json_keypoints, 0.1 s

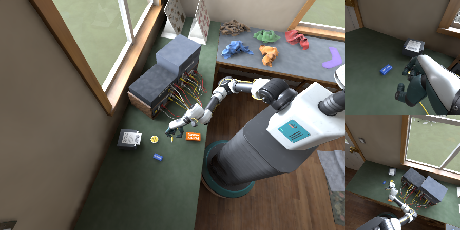R 447 -367 122, 38 36 -85, 78 -62 9, 11, tips 17 28 107, 18 65 108, 7 44 74, -10 40 66, -21 39 60. Base. Camera 681 -105 1054, -30 -37 -88, -81 58 3
{"arm": {"points": [401.3, -410.0, 224.2, 434.6, -357.4, 120.4, 459.1, -376.8, 123.2], "thumb": [17.2, 28.2, 106.6], "index": [17.8, 65.4, 107.9], "middle": [6.6, 44.0, 73.6], "ring": [-9.9, 40.3, 65.9], "little": [-21.0, 39.1, 59.8]}, "base": [0.0, 0.0, 0.000]}

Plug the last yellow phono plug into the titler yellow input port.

{"arm": {"points": [400.5, -409.5, 224.8, 433.6, -356.9, 121.0, 458.5, -376.6, 123.8], "thumb": [17.2, 27.7, 106.6], "index": [17.8, 65.7, 108.0], "middle": [6.6, 44.0, 73.7], "little": [-21.6, 39.2, 59.2]}, "base": [-11.2, -30.8, -0.002]}
